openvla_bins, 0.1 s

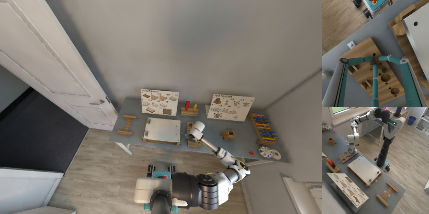R 308 328 1111, 1 57 82, -35 -77 53, 24, tips 0 -19 199, 16 9 199, -16 9 199. Base. Camera 1984, -1 -57 -82

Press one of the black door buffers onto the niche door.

128 128 128 128 128 128 24 128 129 128 128 128 128 128 128 128 128 128 128
